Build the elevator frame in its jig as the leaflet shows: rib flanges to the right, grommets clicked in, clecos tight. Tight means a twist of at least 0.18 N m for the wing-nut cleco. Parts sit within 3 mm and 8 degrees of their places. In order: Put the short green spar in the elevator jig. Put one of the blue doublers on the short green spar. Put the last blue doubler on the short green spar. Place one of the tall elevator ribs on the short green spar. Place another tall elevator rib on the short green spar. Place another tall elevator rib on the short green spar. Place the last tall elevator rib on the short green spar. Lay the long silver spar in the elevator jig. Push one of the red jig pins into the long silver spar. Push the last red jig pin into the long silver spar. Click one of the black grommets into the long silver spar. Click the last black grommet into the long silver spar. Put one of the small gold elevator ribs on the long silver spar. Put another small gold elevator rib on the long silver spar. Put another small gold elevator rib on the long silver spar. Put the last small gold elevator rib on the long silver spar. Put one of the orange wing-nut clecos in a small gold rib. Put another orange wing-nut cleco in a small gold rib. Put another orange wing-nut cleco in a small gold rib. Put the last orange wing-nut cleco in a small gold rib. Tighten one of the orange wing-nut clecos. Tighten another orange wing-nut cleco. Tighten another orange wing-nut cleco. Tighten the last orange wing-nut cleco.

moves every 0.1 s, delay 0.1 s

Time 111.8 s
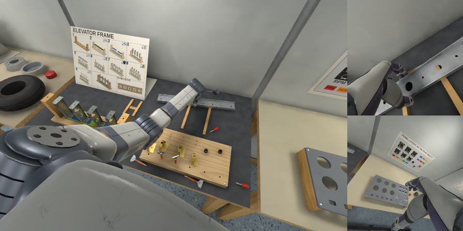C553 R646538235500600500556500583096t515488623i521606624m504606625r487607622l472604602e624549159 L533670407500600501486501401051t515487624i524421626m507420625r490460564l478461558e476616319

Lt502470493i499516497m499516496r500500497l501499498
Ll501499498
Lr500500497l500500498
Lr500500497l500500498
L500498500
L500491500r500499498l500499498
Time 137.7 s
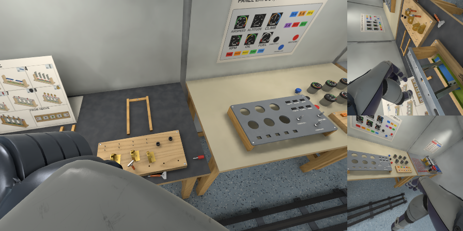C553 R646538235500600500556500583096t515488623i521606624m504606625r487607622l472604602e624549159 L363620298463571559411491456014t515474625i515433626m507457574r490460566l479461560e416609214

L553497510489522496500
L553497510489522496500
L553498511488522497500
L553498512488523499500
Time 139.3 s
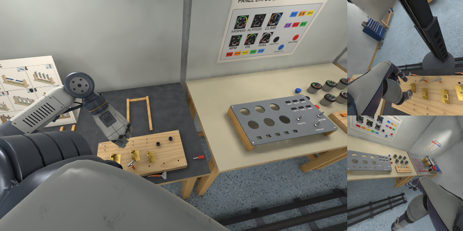C553 R646538235500600500556500583096t515488623i521606624m504606625r487607622l472604602e624549159 L456623313502600509433495574014t515474625i515433626m507457574r490460566l479461560e381591275

L537510505496509502500
L532509504496508501500
L525508504498506501500e515470546
L519508505499503500500e515493527
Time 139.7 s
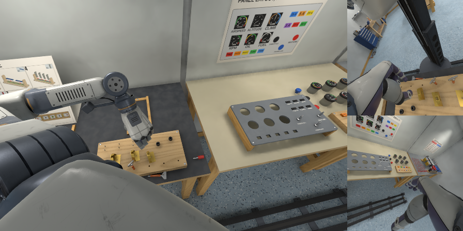C553 R646538235500600500556500583096t515488623i521606624m504606625r487607622l472604602e624549159 L470627315498600502444497583014t515474625i515433626m507457574r490460566l479461560e385576304

L518507504499503500500
L518507503498503500500
L518507503498504501500
L523510503499505502500
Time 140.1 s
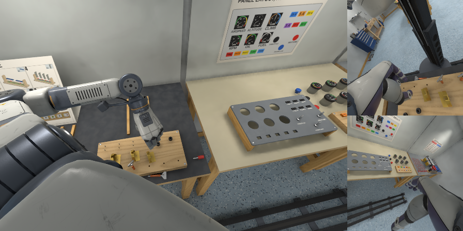C553 R646538235500600500556500583096t515488623i521606624m504606625r487607622l472604602e624549159 L478631316497600500448499585014t515474625i515433626m507457574r490460566l479461560e392580313

L535517504499506502500
L546523504498508503500
L550526504498509504500
L550527504499508504500
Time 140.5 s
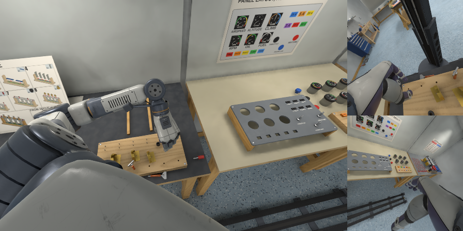C553 R646538235500600500556500583096t515488623i521606624m504606625r487607622l472604602e624549159 L493638318493600498457499590014t515474625i515433626m507457574r490460566l479461560e410600318

L549526503499507504500
L548526503499508504500e557513513
L548526503499508503500e556506512
L547526504499507503500e556505507
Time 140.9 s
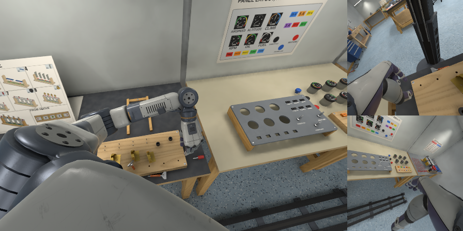C553 R646538235500600500556500583096t515488623i521606624m504606625r487607622l472604602e624549159 L514650319486599496468499595014t515474625i515433626m507457574r490460566l479461560e437611324

L545525503499507503500
L540523503499507503500
L532517502499505502500
L521511501500503501500
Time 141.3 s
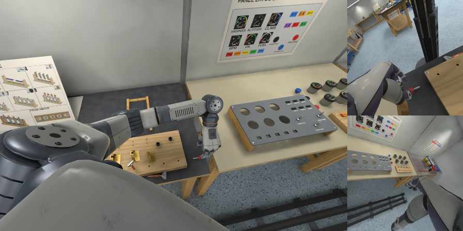C553 R646538235500600500556500583096t515488623i521606624m504606625r487607622l472604602e624549159 L532660321480598496478500598014t515474625i515433626m507457574r490460566l479461560e460613326

L509505501
hold
L499500500
hold
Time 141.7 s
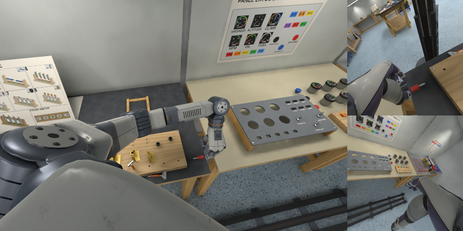C553 R646538235500600500556500583096t515488623i521606624m504606625r487607622l472604602e624549159 L536662321480598496480500598014t515474625i515433626m507457574r490460566l479461560e468612325

L500504500
L499512500
L498518500
L497520500500501500500
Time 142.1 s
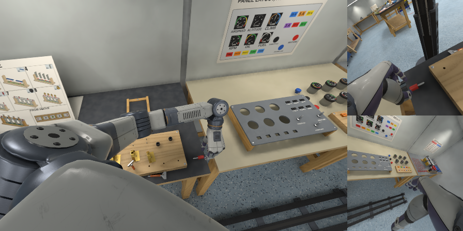C553 R646538235500600500556500583096t515488623i521606624m504606625r487607622l472604602e624549159 L535667321480598496480500598014t515474625i515433626m507457574r490460566l479461560e468614324

L498518500
L498516500
L499512500
L500506499
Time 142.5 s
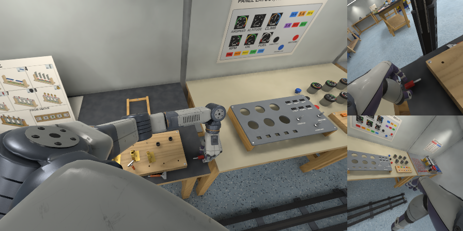C553 R646538235500600500556500583096t515488623i521606624m504606625r487607622l472604602e624549159 L535673321479598496481500598014t515474625i515433626m507457574r490460566l479461560e468615323

Lt500496500i500505500
Lt500494500i500507500
hold
Lt500494499i501509499
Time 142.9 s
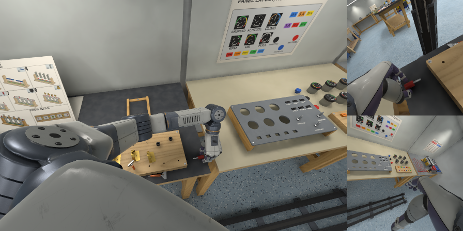C553 R646538235500600500556500583096t515488623i521606624m504606625r487607622l472604602e624549159 L535673321480598496481500598008t515470625i515436626m507457574r490460566l479461560e469615323

Lt500495500i501509499
Lt500495500i501507499
Lt500497499i501507498
Lt501492497i502510496m500500498r500500498l500500498
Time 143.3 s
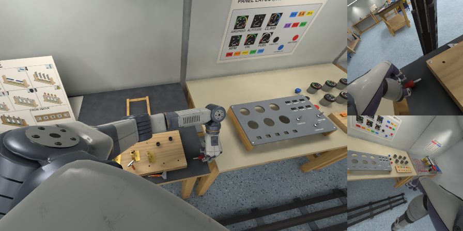C553 R646538235500600500556500583096t515488623i521606624m504606625r487607622l472604602e624549159 L535673321480598496481500598004t515467625i515440627m507457574r490460566l479461560e469615323

Lt501489496i502514495m500500497r500500497
Lm500500497l501500497
Lm500500497r500500497
Lm500500497r500500497l501499497
Lm500500497
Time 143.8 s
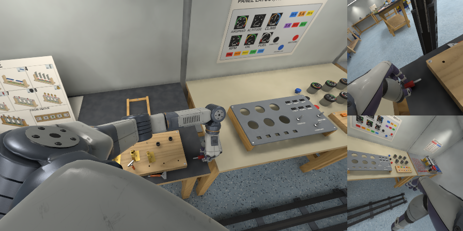C553 R646538235500600500556500583096t515488623i521606624m504606625r487607622l472604602e624549159 L535673321480598496481500598003t515467624i516441626m507456570r490460563l479461557e469615323

Lm500500497r500500497l500500498
L499496501m500500497l500500498
L499488501m500500497r500499497l500500498
L500478501t501491497i502509497m500500497l500499498
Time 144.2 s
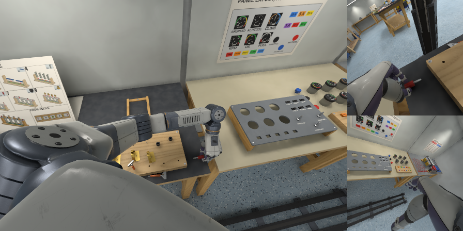C553 R646538235500600500556500583096t515488623i521606624m504606625r487607622l472604602e624549159 L535673321480598496481500598003t515467624i516441626m507456567r490460560l479460554e468615323

L500472501t501494498i501506498m500499498
L500468501m500499500r499498500l500499500
L500467501m500500501r499499501e495485515
L500471502m500500502l500500501e495483516
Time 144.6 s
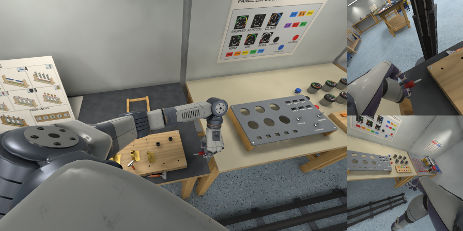C553 R646538235500600500556500583096t515488623i521606624m504606625r487607622l472604602e624549159 L535662321480598497481499598004t515468624i516441626m507455564r490459558l479459552e467613325

L499478502t500492498i501507498e496486513
L500487500499500500500t501494499i501506499e498492507
hold
Li501507498
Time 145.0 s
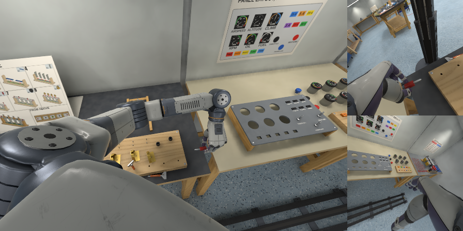C553 R646538235500600500556500583096t515488623i521606624m504606625r487607622l472604602e624549159 L535652322480598496481500598004t515467624i516441626m507455566r490458559l478459553e465607331

Lr500500501l501500501
hold
B501500505
B502499514
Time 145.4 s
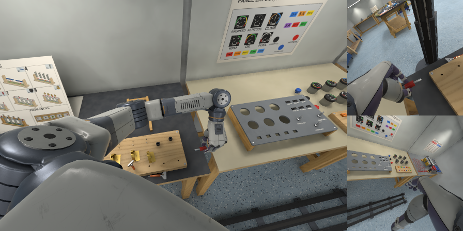C553 R646538235500600500556500583096t515488623i521606624m504606625r487607622l472604602e624549159 L535652322480598496481500598004t516468625i516441626m507455566r490458559l479459554e465607331

B503497525
B504496536
B505495547
B505493557
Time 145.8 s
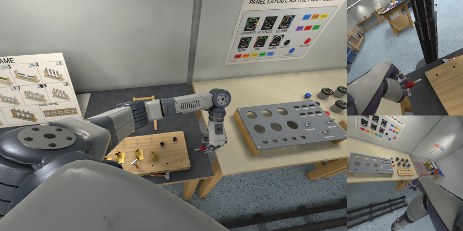C553 R646538235500600500556500583096t515488623i521606624m504606625r487607622l472604602e624549159 L535652322480598496481500598004t516468625i516441626m507455566r490458560l479459554e465607331

B506492564
B507491570
B507490574
B506489578
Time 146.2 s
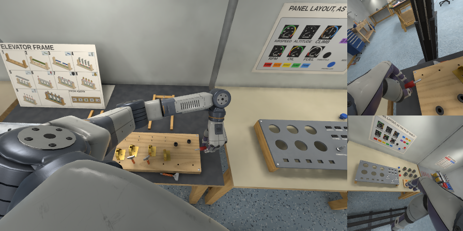C553 R646538235500600500556500583096t515488623i521606624m504606625r487607622l472604602e624549159 L535652322480598496481500598004t516468625i516441626m507455566r490458560l479459554e465607331

B505488579
B505489577
B505489574
B503489571
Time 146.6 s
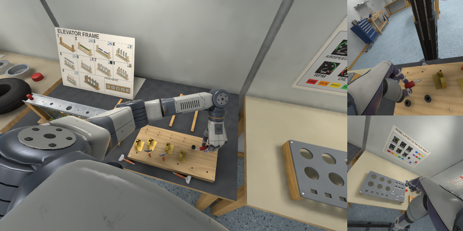C553 R646538235500600500556500583096t515488623i521606624m504606625r487607622l472604602e624549159 L535652322480598496481500598004t516468625i516441626m507455566r490458560l479459554e465607331

B502490565
B502491559
B501492550
B501494540
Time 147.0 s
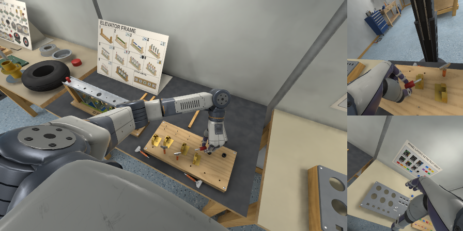C553 R646538235500600500556500583096t515488623i521606624m504606625r487607622l472604602e624549159 L535652322480598496481500598004t516468625i516441626m507455566r490458560l479459554e465607331

Lt500493498i500505499m500501501 B501496529
B500497518
hold
Li501507498
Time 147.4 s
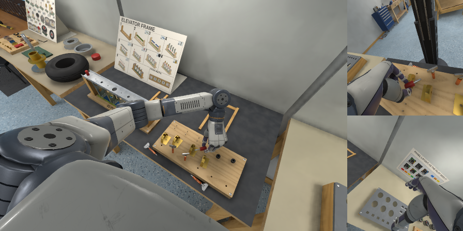C553 R646538235500600500556500583096t515488623i521606624m504606625r487607622l472604602e624549159 L535652321480598496481500598004t516467624i515440626m507456567r490458560l479459554e465607330

hold
hold
L500500501
hold
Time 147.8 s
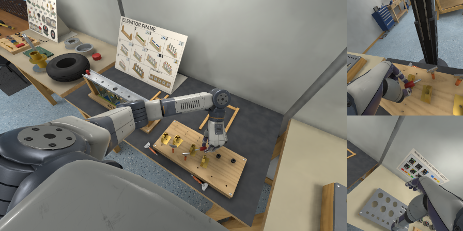C553 R646538235500600500556500583096t515488623i521606624m504606625r487607622l472604602e624549159 L535652322480598496481500598003t515467624i515441626m507456567r490458560l479459554e465607331

hold
hold
hold
Le501506495
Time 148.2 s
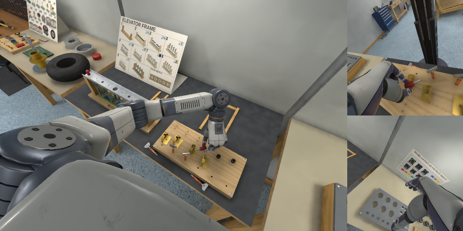C553 R646538235500600500556500583096t515488623i521606624m504606625r487607622l472604602e624549159 L535652322480598496481500598003t515467624i515441626m507456567r490458560l479459554e465607331

Le503510491
Le503512489
L494495503502498497500e491511491
L486488507505495493500e474508495
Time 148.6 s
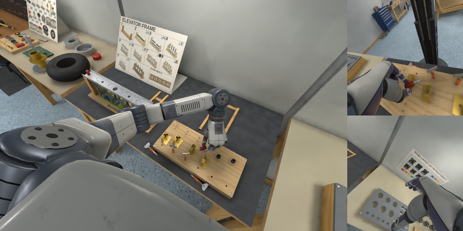C553 R646538235500600500556500583096t515488623i521606624m504606625r487607622l472604602e624549159 L534652322481598496481500598003t515467624i516441626m507456567r490458560l479459554e466610328

L477480513508492488500
L470475516509490485500
L466472518510488483500
L466471518511487482500t501493498i501508497
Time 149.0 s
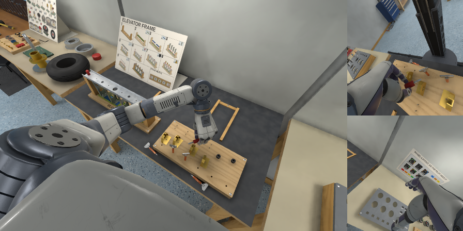C553 R646538235500600500556500583096t515488623i521606624m504606625r487607622l472604602e624549159 L525643328499600507468493594003t515467624i515441626m507456567r490458560l479459554e450611327

L466471518511487481500t501494498i501507498m499499499r500500499l500500499
L466472518511488481500t501492498
L466473518511488482500t501491498i501508498
L467475518511487482500t501490497i502510497m500500498r500499498l500500499e439478471
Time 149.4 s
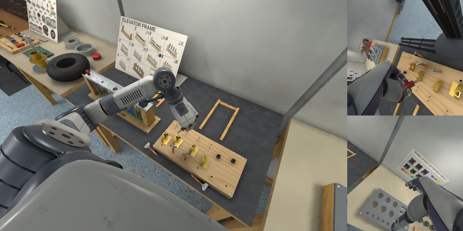C553 R646538235500600500556500583096t515488623i521606624m504606625r487607622l472604602e624549159 L511630336523594526448490585004t516467624i516441626m506455566r490458559l478459553e421605322

L468479518512488483500t501489497i502511496l500499498e443477466
L470482517512489484500t501488497i502512496m500500498r500499498e454486460
L471485518512489484500t501488496i502513495m500500498e470509448
L469489519513487483500i502512496r500500499e483525438
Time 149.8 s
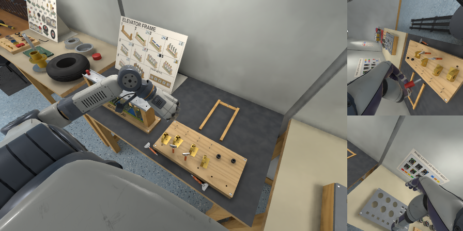C553 R646538235500600500556500583096t515488623i521606624m504606625r487607622l472604602e624549159 L498620344539580546432491573003t516467624i516441626m506455564r490457557l478458551e398597308

L467494521515486484500e491529434
L466498522516486485500
L467503522517486486500
L468509522517486487500
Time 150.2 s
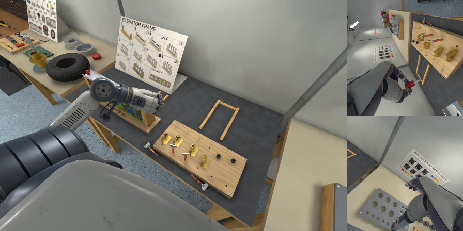C553 R646538235500600500556500583096t515488623i521606624m504606625r487607622l472604602e624549159 L485617354544557570417495556003t516467624i516441626m506455563r490457556l478458551e393608281

L470515522516487488500
L473519521516488490500
L478519518514489492500
L483516514511491494500
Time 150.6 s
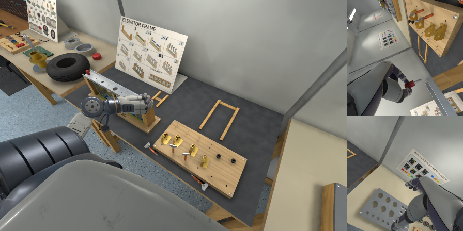C553 R646538235500600500556500583096t515488623i521606624m504606625r487607622l472604602e624549159 L472622364537531587408499539003t516467624i516441626m506455563r490457556l478458551e402618260

L489511508507494497500
L496504503503498499500t501489497i501511497r500499499
Lt501490497i501510497
Lt501494498i500507498r499500500
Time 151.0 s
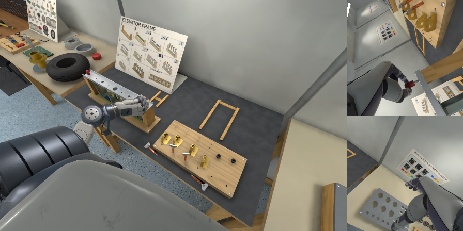C553 R646538235500600500556500583096t515488623i521606624m504606625r487607622l472604602e624549159 L468626367532522592406500533003t516467624i516441626m506455563r490457556l478458551e409623254

Li501506498m500500502r500501502l501501501
L500501500501500499500m500500503l501501502
L499503500502500498500r500501502
L498504501
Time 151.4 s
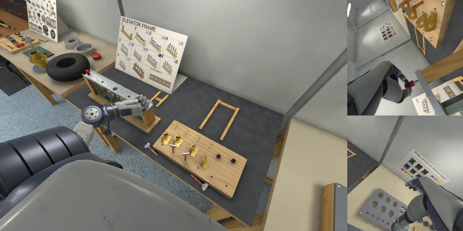C553 R646538235500600500556500583096t515488623i521606624m504606625r487607622l472604602e624549159 L468626367532521592406500533004t516467624i516441626m506456565r490458558l479459553e410624254

L499503501501500499500
L500503500
L500503500
L500504500
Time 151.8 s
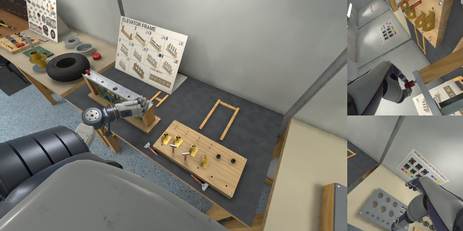C553 R646538235500600500556500583096t515488623i521606624m504606625r487607622l472604602e624549159 L468627367533519593406501533004t516467624i516441626m506455566r490458559l479459553e412625253

L500505500
L500506500
L500505500
L500505500
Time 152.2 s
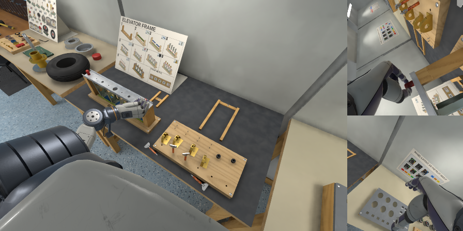C553 R646538235500600500556500583096t515488623i521606624m504606625r487607622l472604602e624549159 L467629367533519593406501533004t516467624i516441626m506455566r490458559l479459553e413625253

L500506499
L500506499
L500506500
L500506501
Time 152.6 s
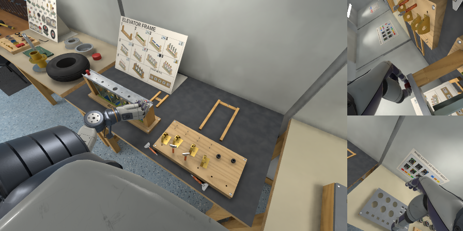C553 R646538235500600500556500583096t515488623i521606624m504606625r487607622l472604602e624549159 L467632367533519593406501533004t516467624i516441626m506455566r490458559l479459553e414626253

L500505500
hold
hold
Lt501496499i501505498m500500501r500500501l500500501
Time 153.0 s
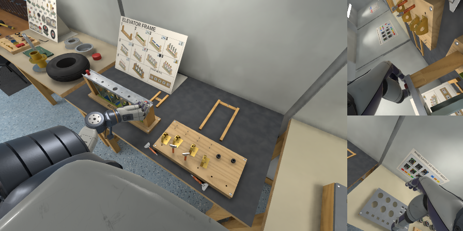C553 R646538235500600500556500583096t515488623i521606624m504606625r487607622l472604602e624549159 L468633367533519593406501533004t516467624i516441626m506455566r490458559l479459553e415626252

Lt500499500i500502500r500500501l500500501
Lt500501500i500499500m500500499r500500499l500500499
Lt500503500i499497500m500500499r500500499l500500499
Lt500505500i499495500
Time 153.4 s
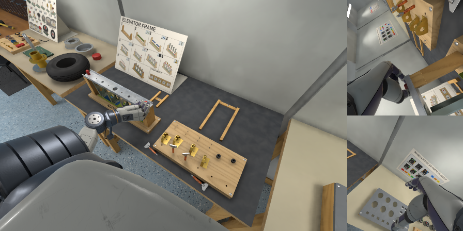C553 R646538235500600500556500583096t515488623i521606624m504606625r487607622l472604602e624549159 L467633367533519593406501533006t515468624i516439626m506455566r490458559l478459553e415626252

Lt500508500i499490499m500501503r500500502l500500502
Lt500504500i500493499m500501504r500500504l500500503
Lt500502500i500496499m500500503l501500503
Lm500500502r500500503l500500503
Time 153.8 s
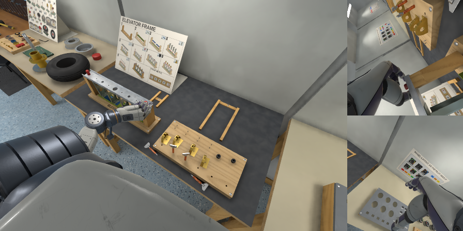C553 R646538235500600500556500583096t515488623i521606624m504606625r487607622l472604602e624549159 L467633367533519593406501533016t515475624i515431625m506456569r490458561l478460555e415626252

Li500501500m500500502r500500502
Lm500500502r500500502l500500502
Lm500500502r500500502
Lm500500502
L501498500499500500500m500500502r500501501l501501501
L503489499498498500500m500500502r500501501
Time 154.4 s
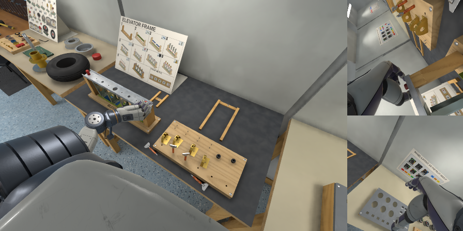C553 R646538235500600500556500583096t515488623i521606624m504606625r487607622l472604602e624549159 L467633367533519593406501533016t515475624i515431625m506456572r490458565l478460558e415626252

L506479496496496501500m500500502
L515478490491492502500r500501501e487491497
L525480484486488501500t500502500i500498500l500500501e499498497
L533487481483485500500e522512495
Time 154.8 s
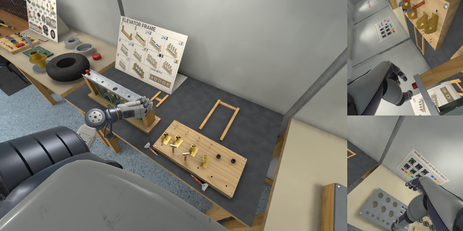C553 R646538235500600500556500583096t515488623i521606624m504606625r487607622l472604602e624549159 L471627365527527593404502527015t515475624i515432625m507457574r490459566l479461559e411624252

L538496481482483498500t500502500e548525494
L541503482480482497500e559527496
L544507481479481497500e558522501
L545510481478481496500e555516505
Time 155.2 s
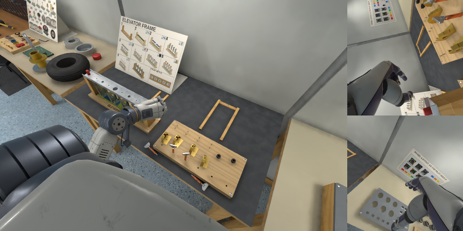C553 R646538235500600500556500583096t515488623i521606624m504606625r487607622l472604602e624549159 L485625357506550586400508503018t515477624i515430625m507457574r490460566l478461560e427632250

L545512480478480495500e553512508
L545512481478481495500e548508510
L545514480479481495500e543505512
L544515480480482495500e535502513
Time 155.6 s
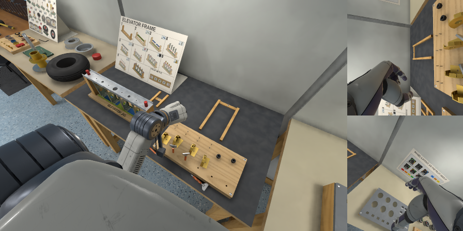C553 R646538235500600500556500583096t515488623i521606624m504606625r487607622l472604602e624549159 L504631348489575565405510472019t515477624i515430625m507457574r490460566l478461560e450637253

L544516479480482494500e530502513
L542516478481483492500e524500513
L540518478483484492500e517500512
L540519477484484491500e513500512
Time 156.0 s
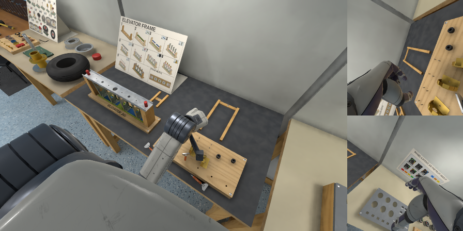C553 R646538235500600500556500583096t515488623i521606624m504606625r487607622l472604602e624549159 L523638338483591537416506445019t515477624i515430625m507457574r490460566l478461560e463638258

L540520476485485491500e510500511
L538521476486485490500e507500511
L535520477488486490500e502500512
L530518479490488491500e500500512
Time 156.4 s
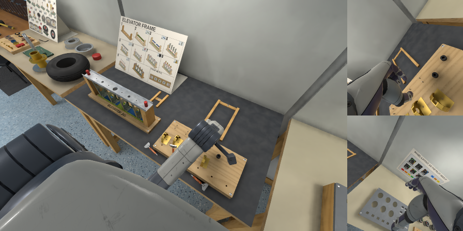C553 R646538235500600500556500583096t515488623i521606624m504606625r487607622l472604602e624549159 L540647327490599513432502427019t515477624i515430625m507457574r490460566l478461560e468638263

L523515483492491492500e499499510
L516511489495494494500e499500507
L508505494497497497500e500500503
hold
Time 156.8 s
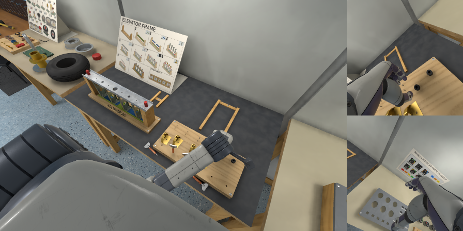C553 R646538235500600500556500583096t515488623i521606624m504606625r487607622l472604602e624549159 L551654319499600501443500418019t515477624i515430625m507457574r490460566l478461560e467638267

hold
L500500500
L500503500
L500511500e492500508
L500518500e486501516
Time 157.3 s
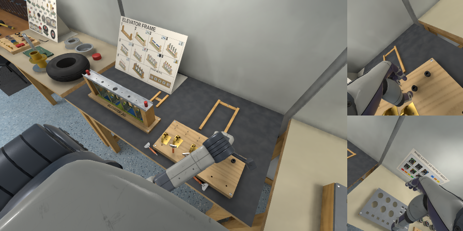C553 R646538235500600500556500583096t515488623i521606624m504606625r487607622l472604602e624549159 L552654318500600499443500418019t515477624i515430625m507457574r490460566l478461560e468638267

L500520500501500500500e485500519
L501518500e487499517
L500516500e490499513
L500512500e493499509
